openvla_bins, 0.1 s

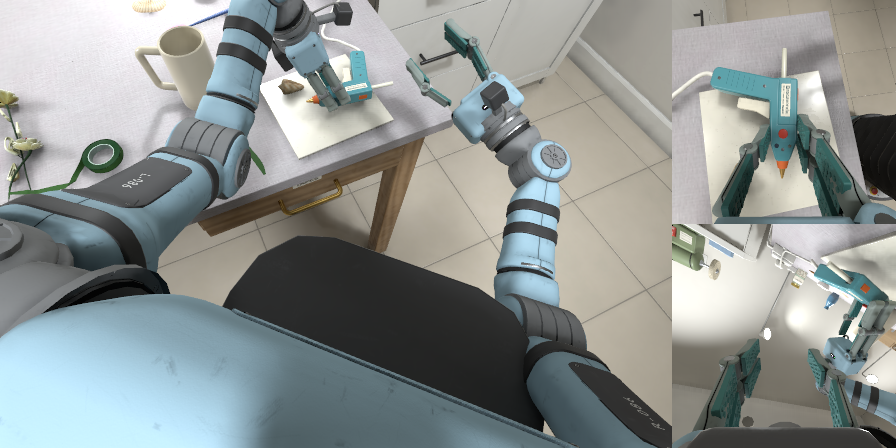R 150 -261 556, -58 -79 20, -76 61 22, 61. L -6 -243 662, 38 30 88, 28 87 -41, 32. Camera 1296, 0 -43 -90

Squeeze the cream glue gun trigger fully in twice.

128 128 128 128 128 128 130 128 130 131 128 128 128 42
